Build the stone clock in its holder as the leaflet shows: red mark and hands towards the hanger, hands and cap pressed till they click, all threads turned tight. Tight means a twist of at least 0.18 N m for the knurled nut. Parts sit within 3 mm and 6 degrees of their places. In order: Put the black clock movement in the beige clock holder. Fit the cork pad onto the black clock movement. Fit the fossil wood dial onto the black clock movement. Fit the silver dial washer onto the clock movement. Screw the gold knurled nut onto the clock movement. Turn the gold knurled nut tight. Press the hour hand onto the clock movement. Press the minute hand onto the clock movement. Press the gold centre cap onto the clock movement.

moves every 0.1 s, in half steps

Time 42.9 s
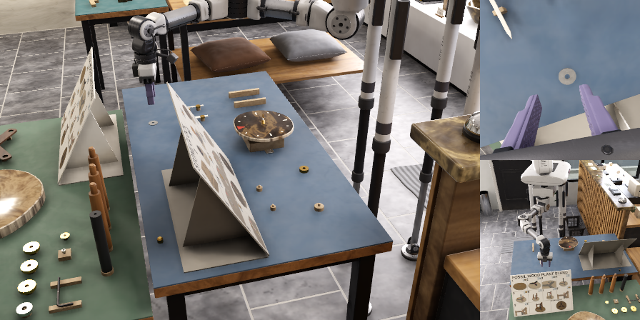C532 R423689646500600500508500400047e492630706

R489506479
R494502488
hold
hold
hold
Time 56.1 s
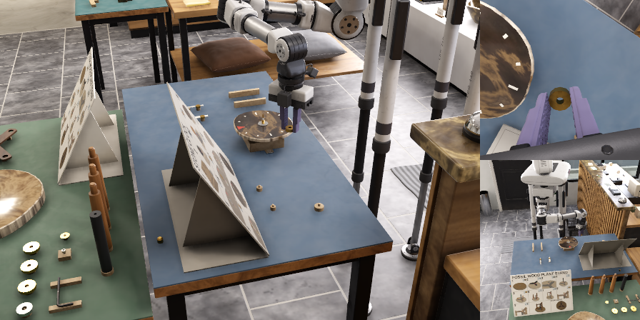C532 R527681584500600500585500447025e491621664

R429472599500460500500
R431484596501460498500
R439492587501464498500
R453498565503474500500
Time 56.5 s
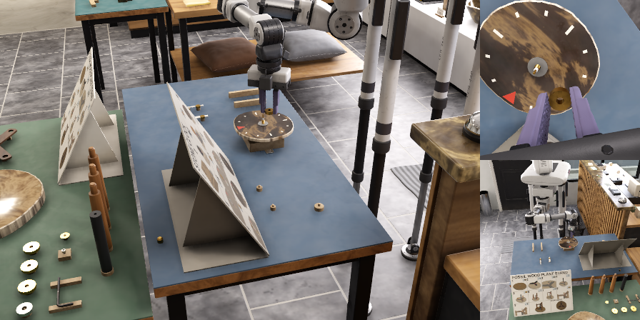C532 R514678603500600500596499471025e490622688

R468502544502484501500
R483502525502490501500
R490502513500494500500
R496500505
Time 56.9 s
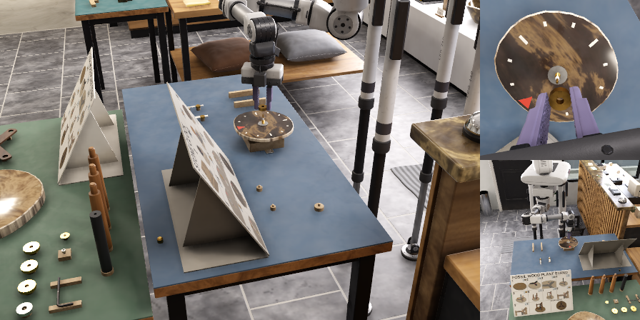C532 R511678608500600500597500478025e491623695

hold
hold
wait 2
R501506506
R501510511
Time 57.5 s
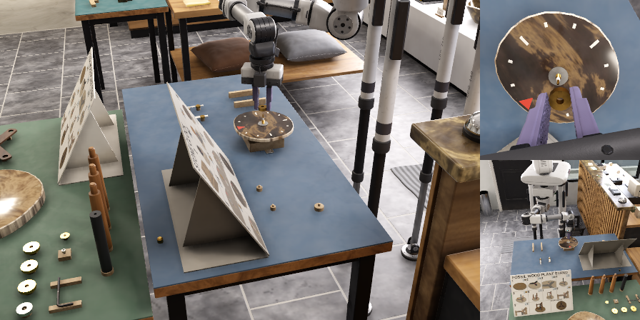C532 R511679608500600500597500477025e491624696

R502512514
R500510510
R501518506
R500526500
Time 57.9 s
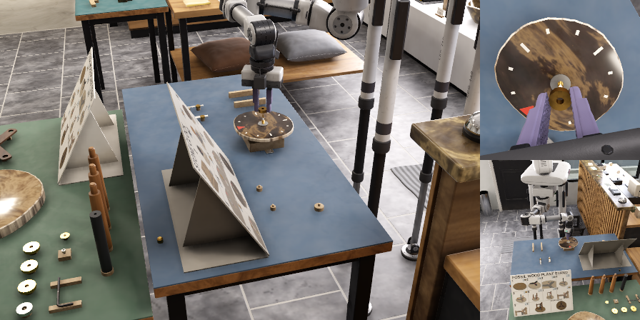C532 R511682610500600500597500477025e491625698

R500530500
R500526500
R500522500
R500516500
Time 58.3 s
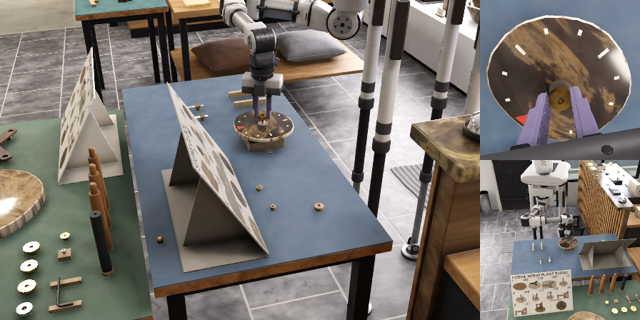C532 R511687610500600500597500477025e491628698

R500514500e498514499
R500512500
R500512500
R500508500
